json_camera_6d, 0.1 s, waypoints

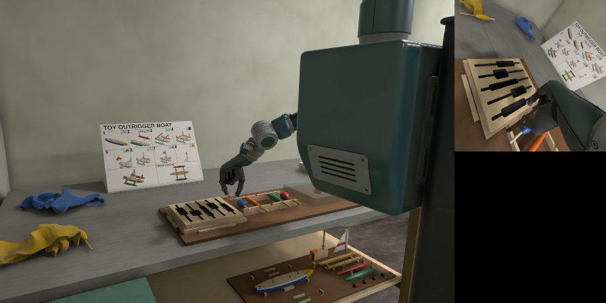R 16 134 1041, 1 98 21, -88 -9 47, 13, tips 15 28 124, 15 67 126, 6 44 74, -10 41 65, -22 39 60. Base. Camera 422, 1 -98 -20
{"arm": {"position": [0.016, 0.134, 1.041], "rotation": [-0.478, 0.185, -0.859, -0.878, -0.092, 0.469], "gripper": 0.013, "thumb": [0.015, 0.028, 0.124], "index": [0.015, 0.067, 0.126], "middle": [0.006, 0.044, 0.074], "ring": [-0.010, 0.041, 0.065], "little": [-0.022, 0.039, 0.060]}, "base": [0.000, 0.000, 0.000]}

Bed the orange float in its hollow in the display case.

{"arm": {"position": [0.028, 0.131, 1.052], "rotation": [-0.196, 0.204, -0.959, -0.981, -0.036, 0.192], "gripper": 0.014, "thumb": [0.015, 0.026, 0.124], "index": [0.015, 0.068, 0.126], "middle": [0.006, 0.044, 0.074], "ring": [-0.010, 0.041, 0.066], "little": [-0.022, 0.039, 0.060]}, "base": [0.000, 0.000, 0.000]}
